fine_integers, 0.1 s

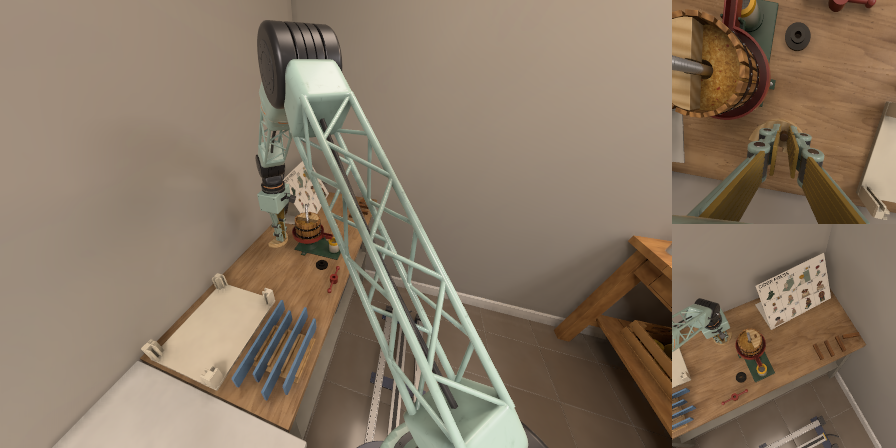R 908 138 961, 4 2 -100, -81 59 -2, 12. Base. Head -20 36. Camera 63 180 1601, 76 -28 -58, -34 -94 0
90818,13842,96074,-14005,27611,-59,1229,0,0,0,-3514,6205

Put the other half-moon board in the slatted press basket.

89436,13630,98570,-10374,29145,-15,42,-13,2,2,-3508,6207
